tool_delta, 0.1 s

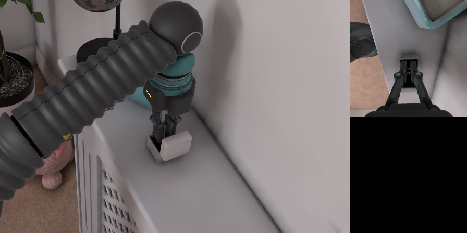R 55 787 648, 1 100 -1, 88 0 48, 9. Camera 835, 7 75 65, 100 -9 0

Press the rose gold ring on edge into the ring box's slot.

R500500503500500500497
